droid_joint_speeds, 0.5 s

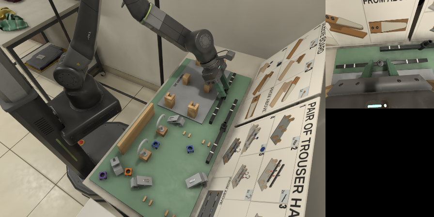R joints 42 40 88 -42 27 65, 452 -508 58, 17 -55 -82, -96 -28 0, 37. Torso joints 380. Base. Camera -84 -746 630, 40 48 -78, 72 -69 -5

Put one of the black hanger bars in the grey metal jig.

[0.00, 0.00, 0.00, 0.00, 0.00, 0.00, 1.00, 0.000, 0.000, 0.000, 0.000]
